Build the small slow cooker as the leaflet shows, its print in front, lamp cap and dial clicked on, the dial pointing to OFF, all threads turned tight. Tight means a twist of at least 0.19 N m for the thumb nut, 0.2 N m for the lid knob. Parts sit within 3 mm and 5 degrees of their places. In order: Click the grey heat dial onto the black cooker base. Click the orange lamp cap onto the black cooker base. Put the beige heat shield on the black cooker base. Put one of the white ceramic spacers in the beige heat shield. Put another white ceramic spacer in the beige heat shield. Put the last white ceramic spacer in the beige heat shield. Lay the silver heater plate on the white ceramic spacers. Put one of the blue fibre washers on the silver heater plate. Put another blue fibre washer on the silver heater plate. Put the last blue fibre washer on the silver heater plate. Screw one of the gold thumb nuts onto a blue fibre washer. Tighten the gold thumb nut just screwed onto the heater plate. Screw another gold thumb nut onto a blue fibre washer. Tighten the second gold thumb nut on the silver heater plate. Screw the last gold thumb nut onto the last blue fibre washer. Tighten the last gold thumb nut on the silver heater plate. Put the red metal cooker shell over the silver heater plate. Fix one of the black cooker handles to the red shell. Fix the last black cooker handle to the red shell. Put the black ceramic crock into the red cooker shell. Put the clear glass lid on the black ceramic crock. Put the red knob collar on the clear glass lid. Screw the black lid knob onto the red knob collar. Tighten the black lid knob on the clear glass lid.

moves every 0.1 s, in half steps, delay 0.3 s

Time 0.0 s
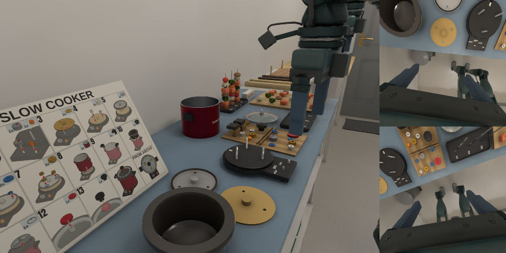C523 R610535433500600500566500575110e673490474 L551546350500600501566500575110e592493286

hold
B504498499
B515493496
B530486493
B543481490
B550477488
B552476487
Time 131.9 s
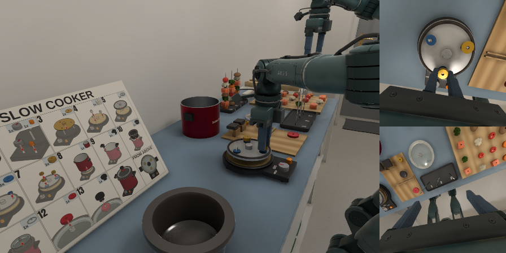C523 R617535490499600500570500571110e684493522 L549587403500600500577500563022e564521330

L501504502501614497500
L501504502501614497500
L501504502501614497500
L501504502501614497500
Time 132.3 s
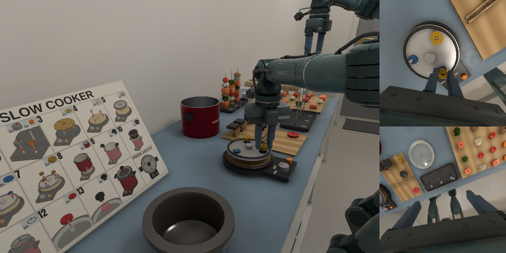C523 R617535490500600500570500571110e684493522 L549587403499600499599501485022e564521330

L501504502501614497500e497494502
L503504501499614496500
L503504501499614496500
L503504501499614496500
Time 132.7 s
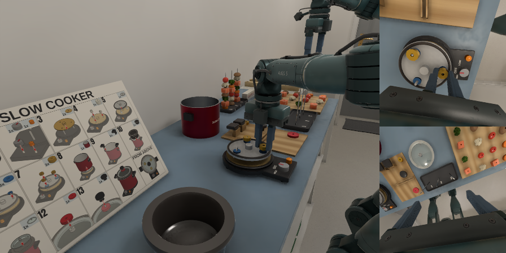C523 R617535490499600500570500571110e684493522 L549587403499600500557500418022e564521330

L503504501501614497500
L503504501501612497500
L503504501499614498500
L502504499499614498500
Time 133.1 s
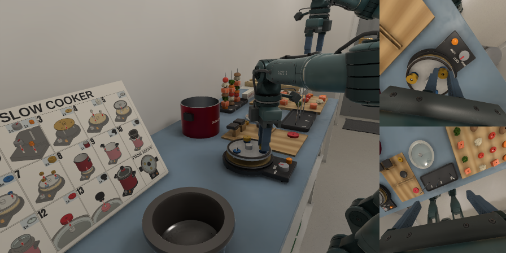C523 R617535490500600500570500571110e684493522 L549587403499600500479500402022e564520330

L502504499499606496500
L502504499499568498500
L502504499499528498500
hold
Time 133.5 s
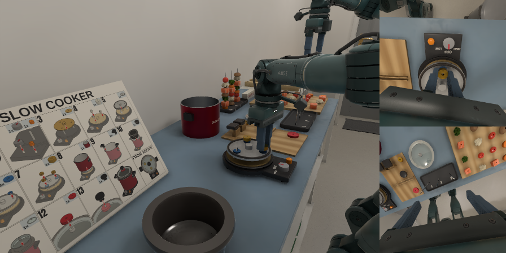C523 R617535490500600500570500571110e684493522 L549587404499600500415499447022e564521330

hold
L502502499499500498510
L502502499499500498509
L500500500
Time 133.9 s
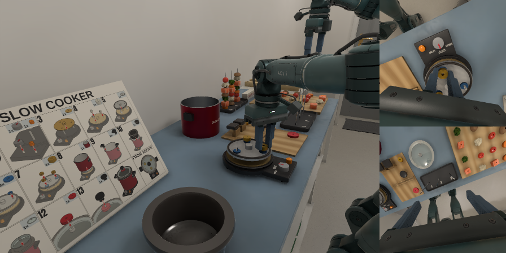C523 R617535490499600500570500571110e684493522 L549587404499600500406499466022e564521330

L500498500500492500500
L500498500500454500500
L500500500501412502500
L500502500499388503500
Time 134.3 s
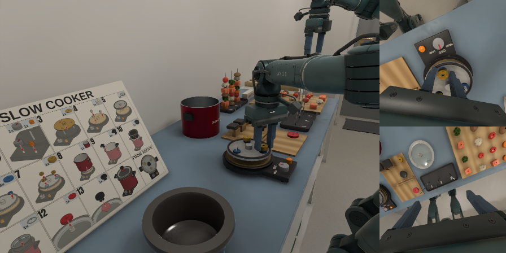C523 R617535490500600500570500571110e684493522 L549587403500600499406500465031e564521331

L500500500498384501500
L500500500498384501500
L500500500499384503500
L500500500499384503500
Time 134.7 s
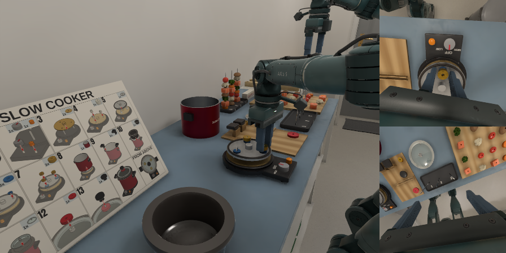C523 R617535490500600500570500571110e684493522 L549587403500600500454500411031e564521330

L500500500501384502500
L500500500500384500500e499496498
L500500500498384501500
L500500500498382501500
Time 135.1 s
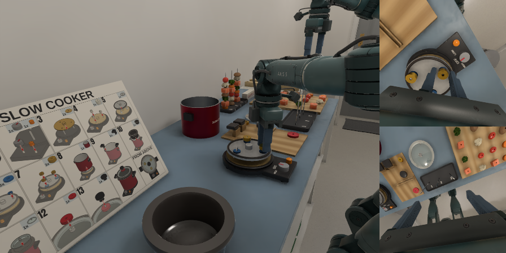C523 R617535490500600500570500571110e684493522 L549587403500600500526500403031e564522330

L500500500498384501500
L500500500499384503500
L500500500499384503500
L500500500501384502500
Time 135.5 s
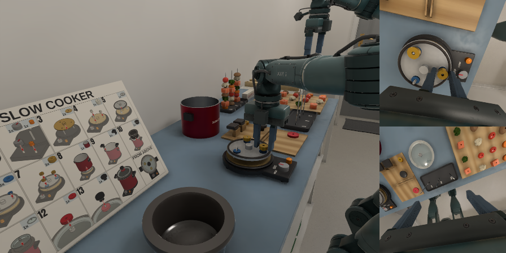C523 R617535490500600500570500571110e684493522 L549587403500600499590500456031e564522330

L500500500500384500500
L500500500500384500500e497492499
L500500500498384501500
L500500500499382503500
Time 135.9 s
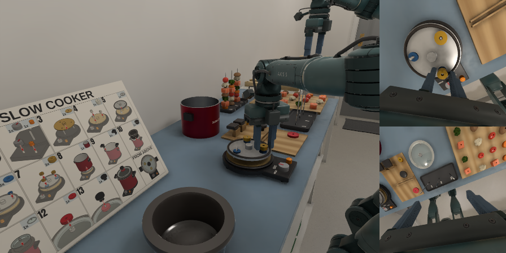C523 R617535490500600500570500571110e684493522 L549587403500600500593500537031e564522330

L500502500498384501500
L500500500499384503500
L500500500499384503500
L500500500501384502500
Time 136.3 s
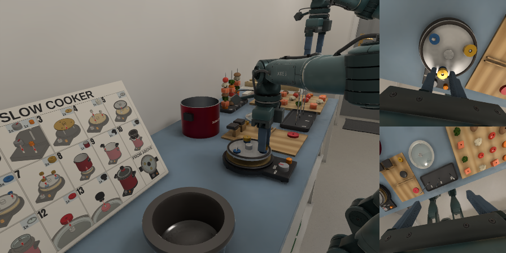C523 R617535490500600500570500571110e684493522 L549587403500600500533500594031e564521330

L500500500500384500500
L500500500500384500500
L500500500499392503500
L500500500499430503500
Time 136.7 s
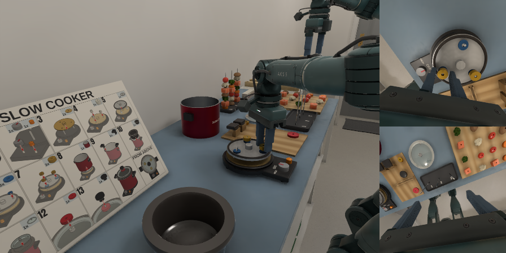C523 R617535490500600500570500571110e684493522 L549587403500600500451500587031e564522330

L500500500500474500500
hold
L500500500500500500500
hold
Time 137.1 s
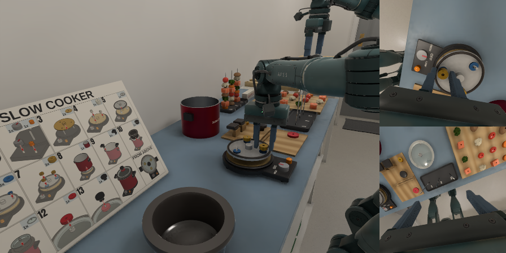C523 R617535490500600500570500571110e684493522 L549587403500600500410500543031e564522330

hold
L500500500500500500488
hold
hold
hold
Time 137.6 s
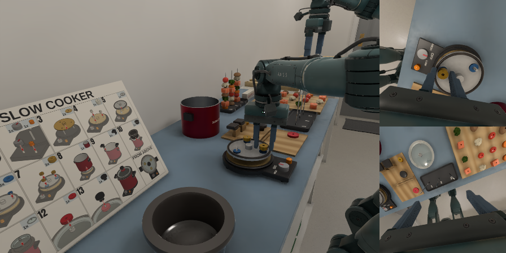C523 R617535490500600500570500571110e684493522 L549587403500600500409500542026e564522330

L500500500500508500500
L500500500500550500495
L500500500501596497500e497492499
L500500500501618497500
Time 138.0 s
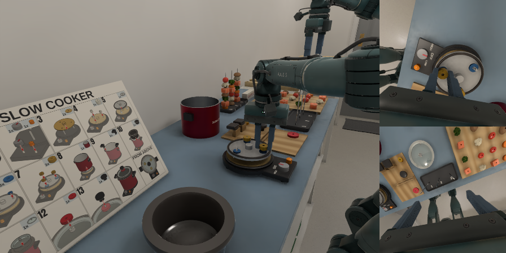C523 R617535490500600500570500571110e684493522 L549587404500600500410500544023e564522330

L500500500501620497500
L500500500501618497500
L500500500501616497500
L500500500501616497500
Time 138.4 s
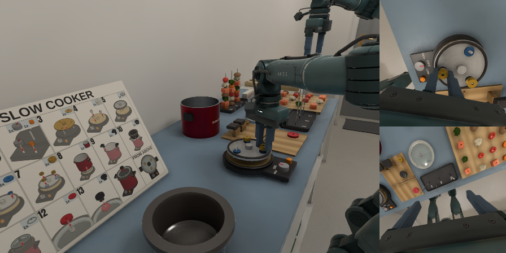C523 R617535490500600500570500571110e684493522 L549587403500600500466500594023e564521330

L500500500502616499500
L500500500502616499500
L500500500501616497500
L500500500501616497500
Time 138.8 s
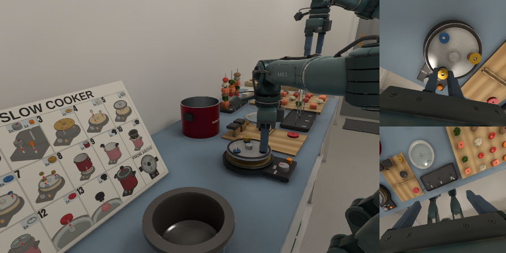C523 R617535490500600500570500571110e684493522 L549587403500600500548500588023e564522330

L501500502501616497500e497494499
L501500502502614499500
L501500502501616497500
L501500502501616497500
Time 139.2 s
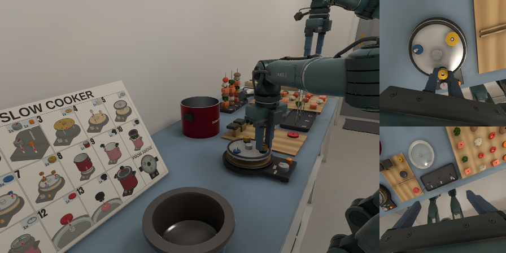C523 R617535490500600500570500571110e684493522 L549587403500600499597500523023e564522330

L501500502501616497500
L501500502501616497500
L501500502501616497500
L501500502501616497500
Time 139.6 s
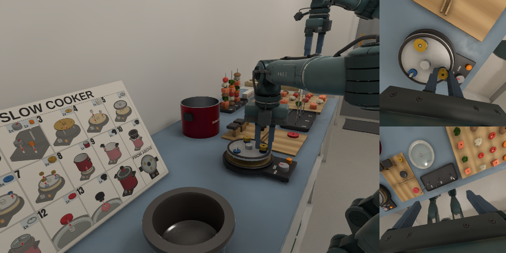C523 R617535490500600500570500571110e684493522 L549587403499600499582500443023e564522330

L503500501501614497500
L503500501501614497500e498496501
L503500501501616497500
L503500501501616497500
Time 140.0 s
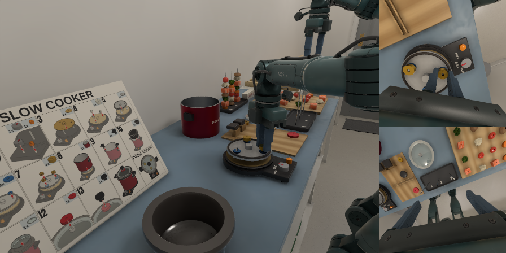C523 R617535490500600500570500571110e684493522 L549587403499600500503500400023e564522330

L502500499501614497500
L502500499499616496500
L502500499499608496500
L502500499499568498500
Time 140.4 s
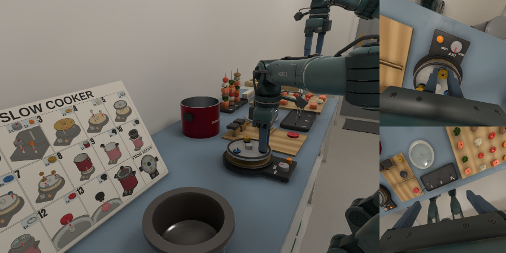C523 R617535490500600500570500571110e684493522 L549587403499600500435499424023e564521330

L502500499500526500500
hold
hold
L502500499500500500510
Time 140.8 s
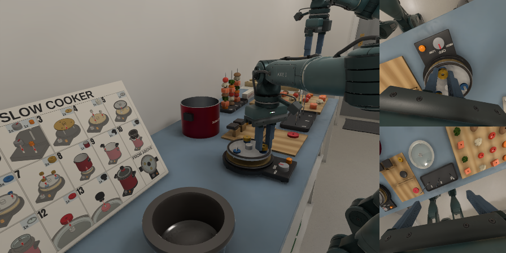C523 R617535490500600500570500571110e684493522 L549587404500600500406500466023e564522330

L502500499500500500509
L500500500
hold
L498500501500492500500
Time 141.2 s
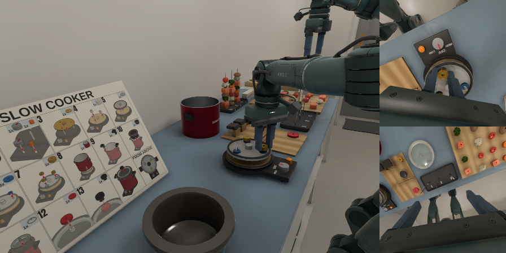C523 R617535490500600500570500571110e684493522 L550587403500600500406500467032e564522330

L500500500500452500500
L500500500500410500500e499496498
L500500500498388501500
L500500500499384503500
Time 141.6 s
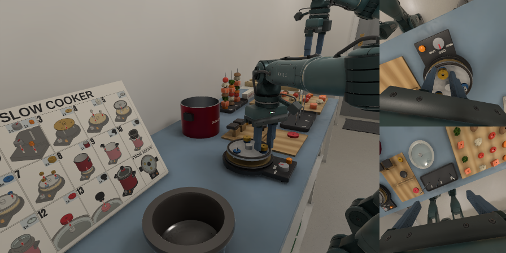C523 R617535490500600500570500571110e684493522 L549587403500600500411500454032e564522330

L500500500499384503500
L500500500499384503500
L500500500500384500500
L500500500500384500500e499496498
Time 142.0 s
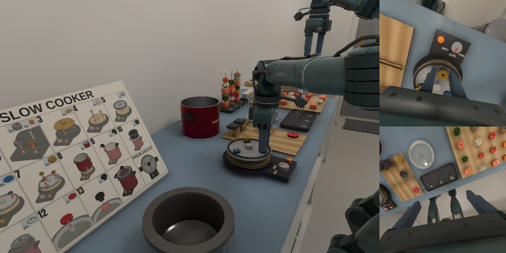C523 R617535490500600500570500571110e684493522 L549587403500600500473500404032e564522330

L500498500498384501500
L500498500499384503500
L500500500498384501500
L500500500498384501500
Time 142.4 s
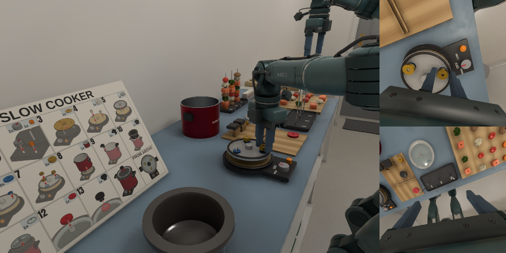C523 R617535490500600500570500571110e684493522 L549587403500600500554500416032e564521330

L500500500499384503500
L500500500499384503500
L500500500501384502500e499494498
L500500500500384500500
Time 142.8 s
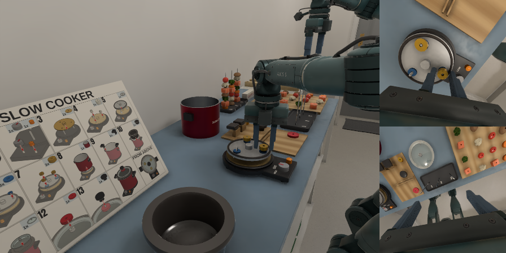C523 R617535490500600500570500571110e684493522 L549587404500600499599500485032e564522330

L500500500500384500500
L500500500498382501500
L500500500499382503500
L500500500499384503500
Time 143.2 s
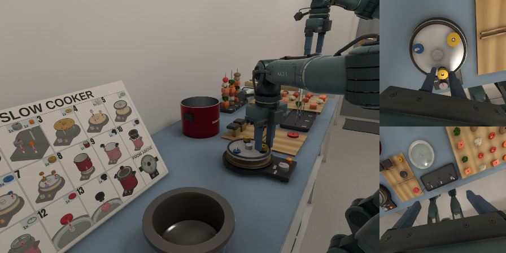C523 R617535490500600500570500571110e684493522 L549587403500600500577500564032e564521330

L500500500501384502500
L500500500500384500500
L500500500500384500500
L500500500498384501500
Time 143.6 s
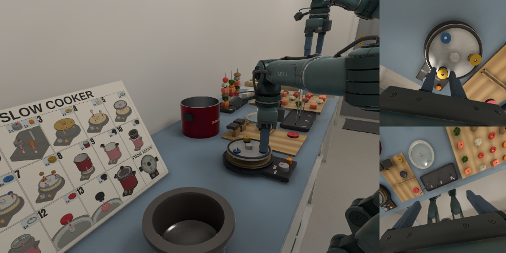C523 R617535490500600500570500571110e684493522 L549587403500600500503500600032e564522330

L500500500499384503500e498496501
L500500500499392503500
L500498500500430500500
L500500500500472500500
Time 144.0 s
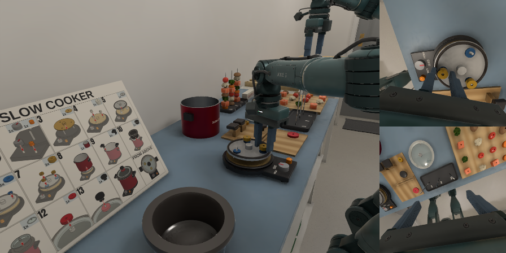C523 R617535490500600500570500571110e684493522 L549587403500600500427500569032e564522330

L500500500
hold
hold
hold
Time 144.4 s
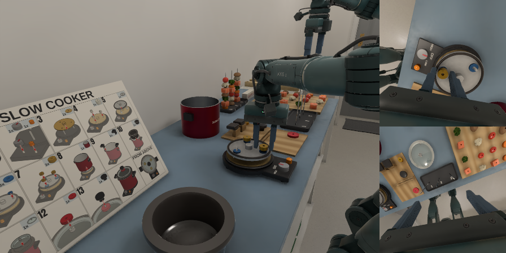C523 R617535490500600500570500571110e684493522 L549587403500600500409500542032e564522330

L500500500500502500488
hold
L500500500500500500500
L500500500500500500494
L500500500499526498500
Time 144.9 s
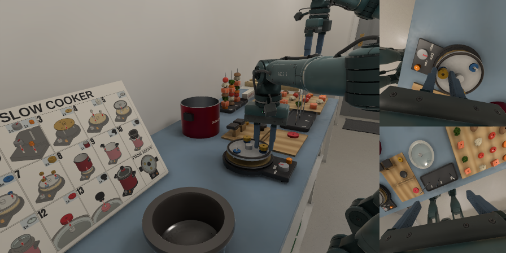C523 R617535490500600500570500571110e684493522 L549587404500600500410500543023e564522330

L500500500499574498500
L500500500501608497500
L500500500501620497500
L500500500501620497500
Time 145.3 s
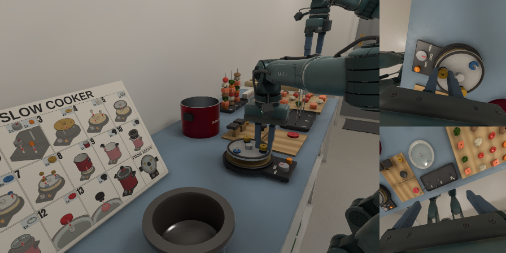C523 R617535490500600500570500571110e684493522 L549587403500600499423500563023e564522330

L500500500501618497500
L500500500501616497500e497492499
L500500500501616497500
L500500500501616497500
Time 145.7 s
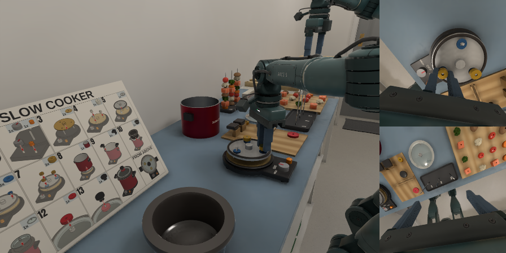C523 R617535490500600500570500571110e684493522 L549587403500600500498500600023e564522330

L500500500502616499500
L500500500502616499500
L500500500501616497500
L501500502501616497500
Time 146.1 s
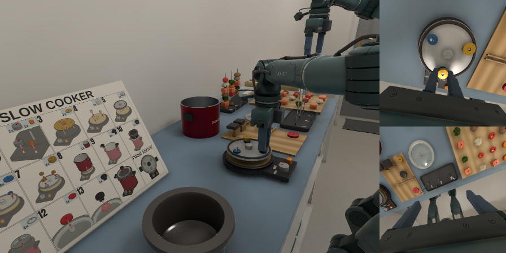C523 R617535490500600500570500571110e684493522 L549587403500600500580500560023e564521330

L501500502501616497500
L501500502501616497500
L501500502501616497500
L501502502501616497500e497494499
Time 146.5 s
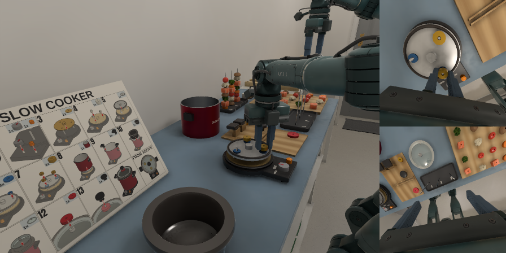C523 R617535490500600500570500571110e684493522 L549587403500600499600500491023e564522330

L501502502501614497500
L501502502501614497500
L501502502501616497500
L501502502501616497500
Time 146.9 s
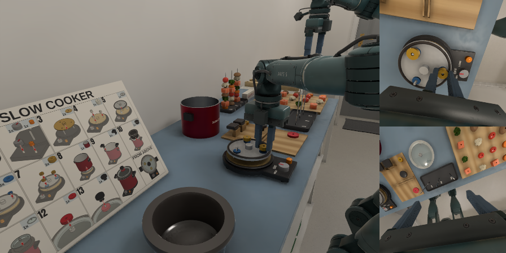C523 R617535490500600500570500571110e684493522 L549587403499600500552500414023e564521330

L503502501501616497500
L502502499501616497500
L502502499501616497500
L502502499501614497500
